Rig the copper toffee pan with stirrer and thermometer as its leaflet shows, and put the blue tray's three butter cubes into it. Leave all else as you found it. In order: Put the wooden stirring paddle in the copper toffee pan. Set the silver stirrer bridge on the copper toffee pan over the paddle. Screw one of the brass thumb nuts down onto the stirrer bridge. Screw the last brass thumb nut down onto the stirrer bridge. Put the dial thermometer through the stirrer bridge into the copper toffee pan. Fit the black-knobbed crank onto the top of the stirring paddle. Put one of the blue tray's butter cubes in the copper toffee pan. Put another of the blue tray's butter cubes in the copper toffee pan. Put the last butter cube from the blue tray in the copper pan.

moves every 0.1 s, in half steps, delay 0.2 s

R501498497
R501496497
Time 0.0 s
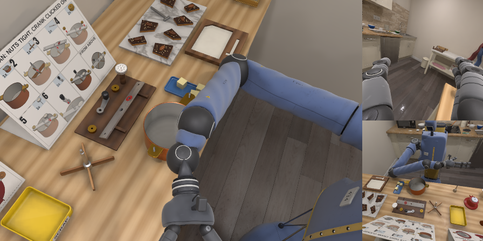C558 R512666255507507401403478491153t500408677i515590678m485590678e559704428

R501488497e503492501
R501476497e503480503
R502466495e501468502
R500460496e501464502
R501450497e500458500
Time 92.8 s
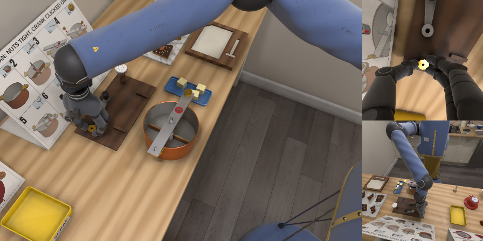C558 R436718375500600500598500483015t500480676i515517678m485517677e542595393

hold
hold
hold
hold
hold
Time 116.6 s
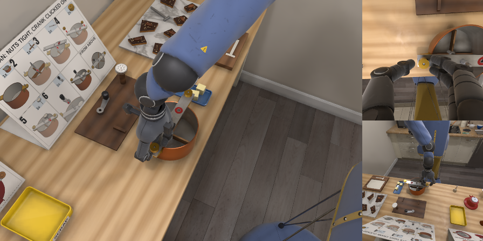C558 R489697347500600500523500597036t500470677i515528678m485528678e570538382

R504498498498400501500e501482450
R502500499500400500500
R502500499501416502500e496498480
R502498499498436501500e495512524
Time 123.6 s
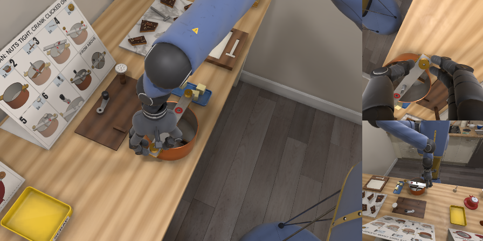C558 R490697348500600500401500489037t500470676i515529678m485528678e564577420

R499494498501422502500
R498494496501408502500
R499496498500402500500
R499498498500402500500e502474484
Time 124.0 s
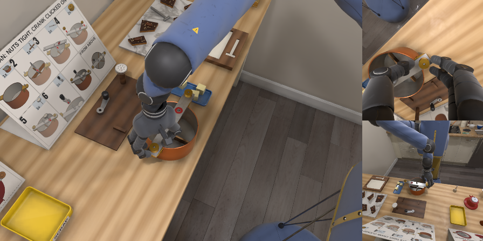C558 R489697349500600500417500444037t500470676i515529678m485528678e565573418

R498498496500404500500
R498498496500404500500e502472480
R499498498500402500500
R498496496498402501500e503472477
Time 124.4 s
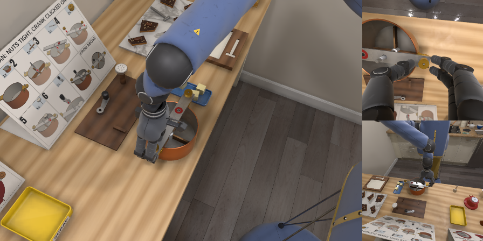C558 R489697349500600500478500402037t500470676i515529678m485528678e566566414

R498498496498402501500
R500498496501404502500e502472473
R500498496501402502500
R500496494500404500500e503470471
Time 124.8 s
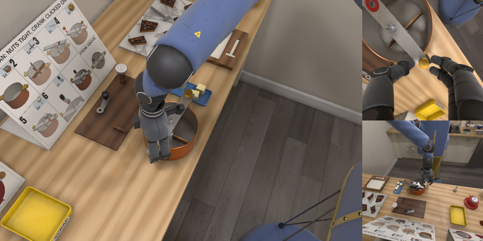C558 R488697349500600500559500419037t500470676i515529678m485528678e567559408

R500496496498404501500
R500498496498402501500e503470466
R500498496500398500500
R501498493501396502500
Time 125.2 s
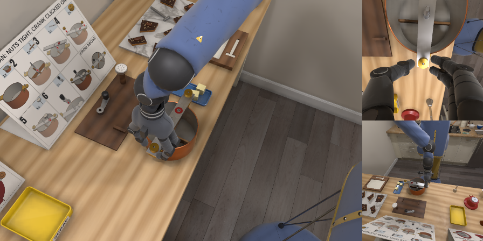C558 R488697348500600499596500472037t500470676i515529678m485528678e568552401

R502496495499398503500e504472464
R503498497498398501500
R505498496500398500500
R505498496500398500500e502474454
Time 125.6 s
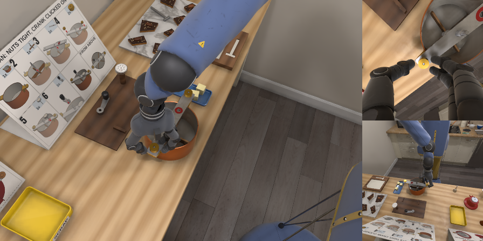C558 R488697347500600500587500549037t500470676i515529678m485528678e569544392

R505496496498400501500
R504496498498400501500e502476454
R504498500500398500500
R504498498500396500500
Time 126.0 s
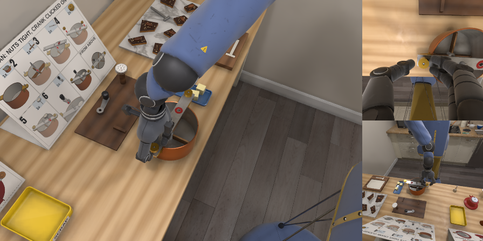C558 R489697347500600500527500596037t500470676i515529678m485528678e570538381

R502500499498398501500
R502500499498412501500e498494475
R502500499500432500500e495508509
R502500499500458500500e495514524
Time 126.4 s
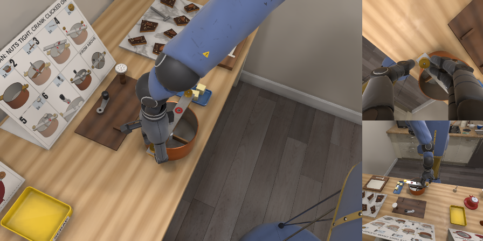C558 R490697347501600500452500588037t500470676i515529678m485528678e571534371

R500498500500484500500
hold
hold
hold
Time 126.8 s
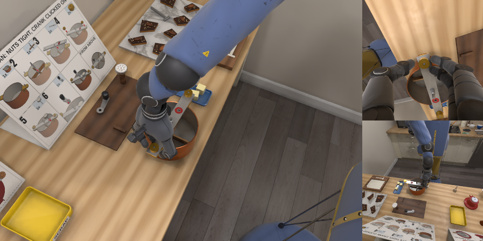C558 R490697348501600500431500572036t500470676i515529678m485528678e571535374

hold
Rt500504500i500496500m500496500
hold
Rt500504500i500496500m500496500
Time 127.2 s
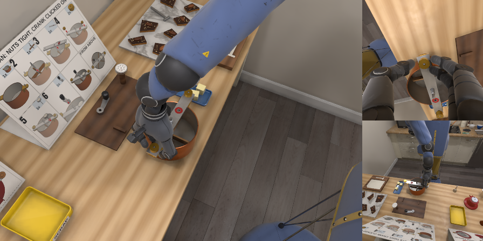C558 R490697348501600500431500572035t500471676i515528678m485528678e570535374

Rt500504500i500496500m500496500
Rt500504500i500496500m500496500
Rt500504500i500496500m500496500
Rt500504500i500501500m500496500
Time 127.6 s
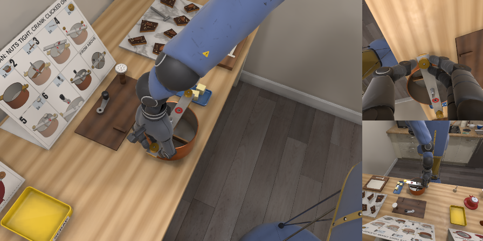C558 R490697348501600500431500572025t500476676i515523678m485523678e570535374

Rt500504500i500501500m500496500
Rt500504500m500496500
Rt500499500m500501500
Rt500505498i500495499m500496499
Rt500511495i500490497m500491496
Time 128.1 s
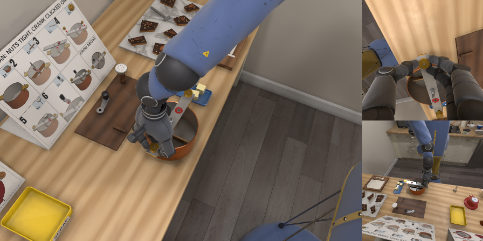C558 R490697348501600500431500572019t500480676i515523678m485519678e571535374

R501500497500504500500t500516493i500486495m500487495e495510515
R500498496500524500500t500511496i500491497m500491497e492524549
R500498496500548500500t500511496i500491497m500491497e489546587
R500498494500574500500t500512496i500490497e485572613
R498498496502594499500t500515494i500488496m500488496e484570596
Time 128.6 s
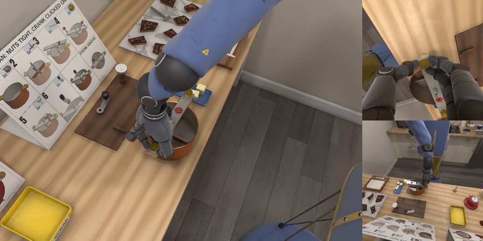C558 R490697348500600500445500584016t500481675i515522677m485518677e570539384

R498498496502600499500t500517493i500486495m500487495
R498498494502602499500
R498498494502602499500i500487496
R497498497502602499500e490538532
